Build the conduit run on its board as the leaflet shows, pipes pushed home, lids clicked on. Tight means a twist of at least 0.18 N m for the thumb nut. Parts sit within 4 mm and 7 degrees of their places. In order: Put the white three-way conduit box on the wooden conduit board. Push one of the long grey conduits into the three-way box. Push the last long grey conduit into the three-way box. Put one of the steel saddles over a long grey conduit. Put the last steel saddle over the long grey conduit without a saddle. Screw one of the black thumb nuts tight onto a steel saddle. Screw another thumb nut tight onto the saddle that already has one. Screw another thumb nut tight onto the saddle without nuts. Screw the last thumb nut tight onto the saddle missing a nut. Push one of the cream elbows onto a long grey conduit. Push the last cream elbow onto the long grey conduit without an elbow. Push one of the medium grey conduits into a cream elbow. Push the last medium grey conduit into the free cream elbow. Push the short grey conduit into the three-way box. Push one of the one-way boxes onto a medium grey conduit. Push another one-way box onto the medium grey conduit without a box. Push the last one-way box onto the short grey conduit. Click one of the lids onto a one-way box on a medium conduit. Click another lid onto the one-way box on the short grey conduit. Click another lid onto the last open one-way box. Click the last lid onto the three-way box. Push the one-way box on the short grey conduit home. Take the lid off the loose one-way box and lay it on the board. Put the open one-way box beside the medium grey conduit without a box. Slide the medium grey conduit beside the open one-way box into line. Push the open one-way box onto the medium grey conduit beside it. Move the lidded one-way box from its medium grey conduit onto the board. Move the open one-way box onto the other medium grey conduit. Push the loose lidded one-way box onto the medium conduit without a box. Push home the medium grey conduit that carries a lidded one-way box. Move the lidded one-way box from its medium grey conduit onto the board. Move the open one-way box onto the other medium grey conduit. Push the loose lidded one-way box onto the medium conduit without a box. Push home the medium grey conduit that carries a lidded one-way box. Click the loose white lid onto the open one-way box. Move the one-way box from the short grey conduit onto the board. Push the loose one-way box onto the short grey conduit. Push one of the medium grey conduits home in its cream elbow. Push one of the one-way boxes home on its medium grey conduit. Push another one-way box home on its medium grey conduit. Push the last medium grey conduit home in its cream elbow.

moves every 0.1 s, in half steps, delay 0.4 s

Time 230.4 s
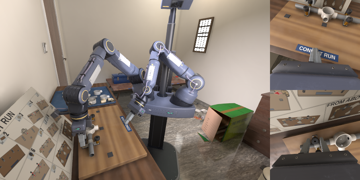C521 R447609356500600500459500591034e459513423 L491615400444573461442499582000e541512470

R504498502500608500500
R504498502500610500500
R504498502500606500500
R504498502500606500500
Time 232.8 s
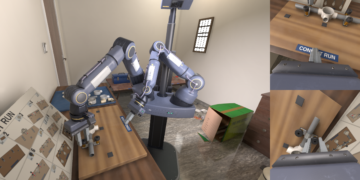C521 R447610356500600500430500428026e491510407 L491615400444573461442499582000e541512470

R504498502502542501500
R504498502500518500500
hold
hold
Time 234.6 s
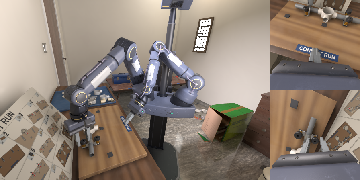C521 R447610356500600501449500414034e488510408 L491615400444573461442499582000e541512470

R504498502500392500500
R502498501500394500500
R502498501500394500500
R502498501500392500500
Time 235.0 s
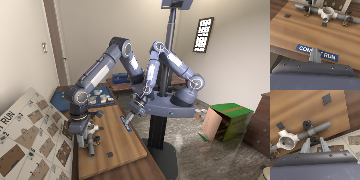C521 R447610356500600500538501407034e482508412 L491615400444573461442499582000e541512470

R502498501500394500500
R502500501500394500500
R502500501500394500500
R504498502500394500500
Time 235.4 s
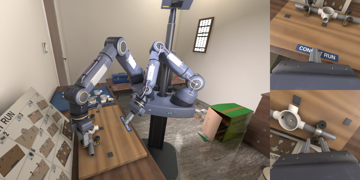C521 R447609356500600500589500454034e476508415 L491615400444573461442499582000e541512470

R504496502500394500500
R502498501500392500500
R502498501500394500500
R502498501500392500500
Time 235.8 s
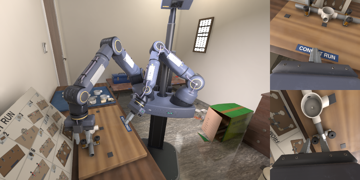C521 R447610356500600500595500531034e470509418 L491615400444573461442499582000e541512470

R502498501500392500500e482506508
R502500501500392500500
R504500502500392500500
R501498503500398500489
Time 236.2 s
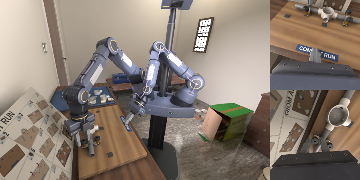C521 R447609356500600500542500591034e464510421 L491615400444573461442499582000e541512470

R502498501500426500500
R502498501499466502500
R502498501499526502500
R502498501500578500500
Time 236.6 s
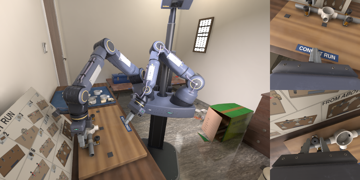C521 R447609356500600500459500591034e460512423 L491615400444573461442499582000e540512470

R502498501500602500495
R502498501500608500500
R502498501500606500500
R502498501499604502500
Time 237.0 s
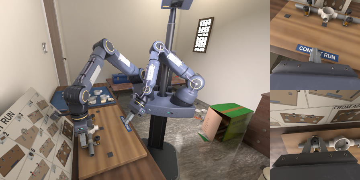C521 R447610356500600500487500599026e461512422 L491615400444573461442499582000e540512470

R502498501499606502500
R502498501499606502500
R502498501500608500500
R502498501500604500500
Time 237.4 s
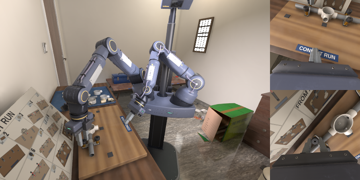C521 R447610356500600500553500585026e465510420 L491615400444573461442499582000e540512470

R502498501499604502500
R502498501499606502500
R502498501500606500500
R502498501500606500500
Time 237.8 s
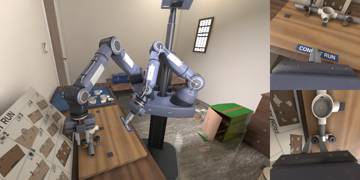C521 R447610356500600500598500522026e471508417 L491615400444573461442499582000e540512470

R502498501500604500500
R502498501500606500500
R502498501500606500500
R502498501502606501500
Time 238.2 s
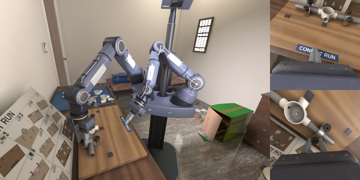C521 R447610356500600500584500446026e476508414 L491615400444573461442499582000e540512470

R502498501502604501500
R502498501499606502500e536508481
R502498501499604502500
R502498501500598500490
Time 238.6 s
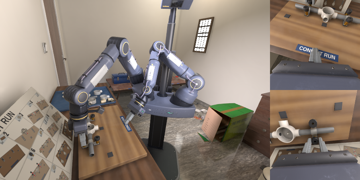C521 R447610356500600500521500402026e482508411 L491615400444573461442499582000e540512470

R502498501500572500500
R502498501500544500500
R502498501502528501500
R502498501500526500500
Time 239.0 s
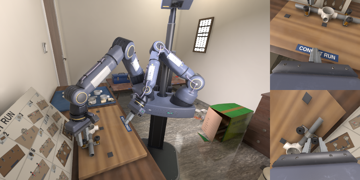C521 R447610356500600500446500416027e489510408 L491615400444573461442499582000e541512470

R502498501500534500500
R502498501499544502500
R502498501499546502500
R502498501500542500500
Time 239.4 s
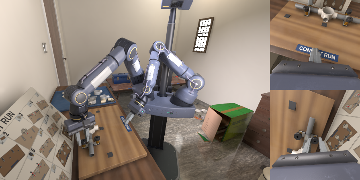C521 R447610356500600500426501432025e491510407 L491615400444573461442499582000e541512470

R502498501500528500500
hold
hold
R501498503500504500510
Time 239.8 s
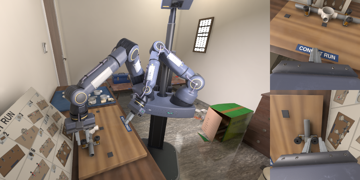C521 R447610356500600500410500457025e493511405 L491615400444573461442499582000e541512470

R501498503500504500508
hold
hold
R504494502
R504474505500502500500
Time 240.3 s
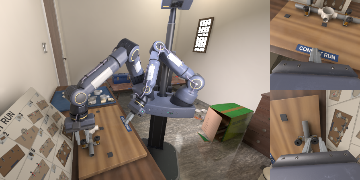C521 R447610356500600500408500461030e493511405 L491615400444573461442499582000e541512470

R504452514500504500500
R504454539499514502500
R502470567500522504500
R501486590500530504500
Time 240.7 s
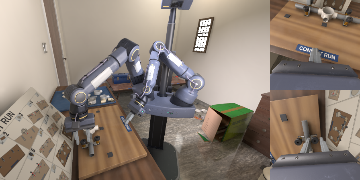C521 R447608356500600500407500462033e493510406 L491615400444573461442499582000e541512470

R500494600500534504500
R499496606500536504500
R497496610500536504500
R494496608500536504500
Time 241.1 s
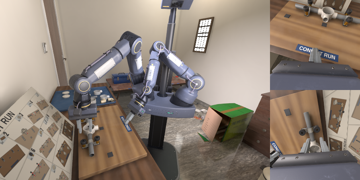C521 R447601369498600500403498477033e497500414 L491615400444573461442499582000e541512470

R492496607502536505500
R494496608503536504500
R494494608503536504500
R494494608502536505500
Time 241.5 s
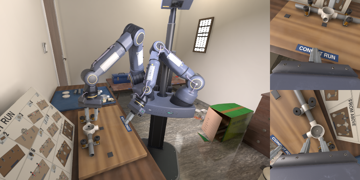C521 R447600392495600500400495504033e500491425 L491615400444573461442499582000e541512470

R495496609502536505500
R497496610503536504500
R496494607503534504500
R500494609504536505500
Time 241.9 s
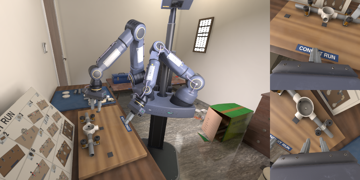C521 R445599416492600502405492531033e502485434 L491615400444573461442499582000e541512470

R502494610504536505500
R506494610504536505500
R511494610504536505500
R515494611505536503500
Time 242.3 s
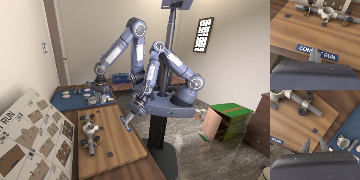C521 R445599443490599507419488558033e503482441 L491615400444573461442499582000e540512470

R517494607505536503500
R519500595505532503500e482498508
R520512577505526503500
R512534550504516502500
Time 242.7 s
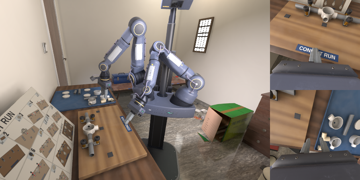C521 R448598466491599511438485577033e504481444 L491615400444573461442499582000e540512470

R505550525
R502544508502502501500
R502526501
R503512499
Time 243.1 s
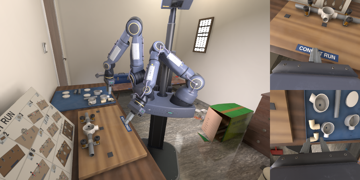C521 R451602480491599515452483586033e496480448 L491615400444573461442499582000e540512470

R503504499
R503502499
hold
R500500500
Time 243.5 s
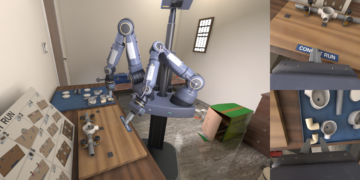C521 R452609481491598516452482586033e487481453 L491615400444573461442499582000e540512470

hold
hold
hold
hold
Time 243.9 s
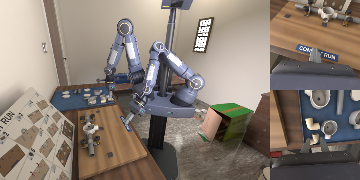C521 R451609481491598516452482586033e486481453 L491615400444573461442499582000e540512470

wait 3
R497516501
R491530504498500499500
R490534506
R495530504
R499522502
R501514503
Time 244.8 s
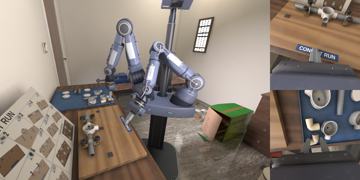C521 R450613481492598515452483586033e481483455 L491615400444573461442499582000e540512470

R502508501
hold
hold
R502498501500500500467
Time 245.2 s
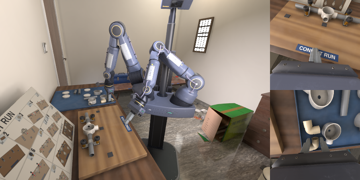C521 R449618482492599515452483586033e472485458 L491615400444573461442499582000e540512470

hold
hold
hold
hold
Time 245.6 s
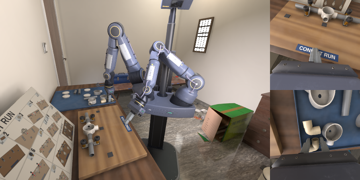C521 R449618482492599515452483586033e472486458 L491615400444573461442499582000e540512470

hold
R500482500
R500466500e545480506
R503462499e553478504
R503458499e555484487
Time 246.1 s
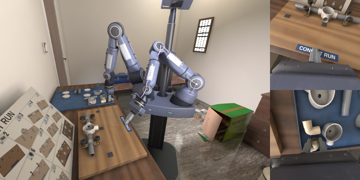C521 R449618482492599515452483586026e472486458 L491615400444573461442499582000e540512470

R501452498502498501500e561488467
R500448496e567492452
R498448495500496500500e564500446
R488456475500482500500e551502460
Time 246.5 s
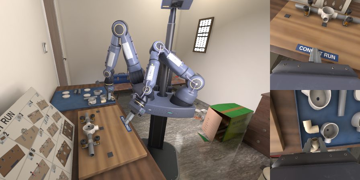C521 R449611482492599515452483586026e482482457 L491615400444573461442499582000e540512470

R475472450500462500500e534500484
R466486429500446500500
R459492412500436500500
R459494403499430502500
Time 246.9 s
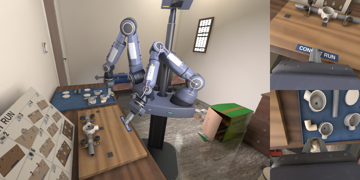C521 R449601481491599515449483584026e496481447 L491615400444573461442499582000e540512470

R464494403497430501500
R464494403498430499500e471496532
R465494401500430500500e461498529
R468494403499430502500e459502521
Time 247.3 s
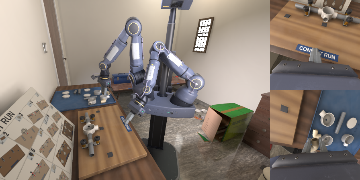C521 R440598464486598511419483556026e498480448 L491615400444573461442499582000e541512470

R471494402497430501500e456506510
R473498412497436501500e456512497
R476504428498448499500e462516486
R486526451500464500500e463520471
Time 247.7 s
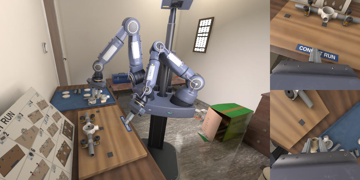C521 R431597440483598501402483501026e491480453 L491615400444573461442499582000e541512470

R495550477499484502500e465524460
R499550493497494501500
R502536501
R504518502
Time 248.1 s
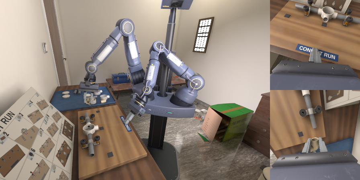C521 R425598425484599494408483465026e483483450 L491615400444573461442499582000e541512470

R504508502
hold
R502500501
hold
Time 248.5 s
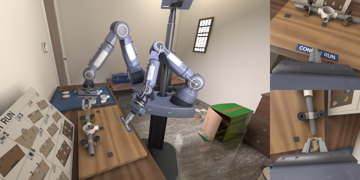C521 R425608424484598492410482460026e478487445 L491615400444573461442499582000e541512470

hold
R498518499502502501500
R498536495
R503530490
R508514486500500500500
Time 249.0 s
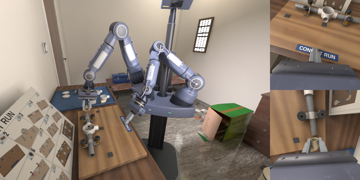C521 R425608424484598492410482460026e477487444 L491615400444573461442499582000e541512470

R510504485
R509500484
R508498486
R504498493
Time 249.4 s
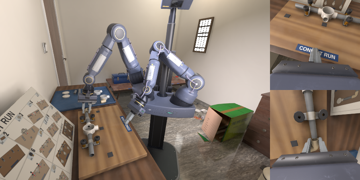C521 R425614422484598493410483461026e475490439 L491615400444573461442499582000e541512470

hold
hold
hold
R496498512
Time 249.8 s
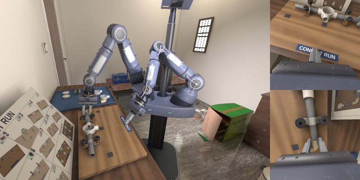C521 R426614419484599494410483461026e476491437 L491615400444573461442499582000e541512470

R490498522
R492498523
R497492514
R501470507
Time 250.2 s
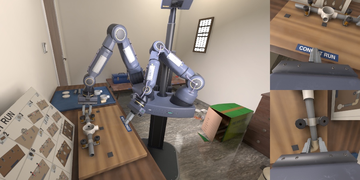C521 R425614421484599493410483461026e475491438 L491615400444573461442499582000e541512470

R503444499
R508430489500494500500
R516432475500486500500
R527456455500476500500
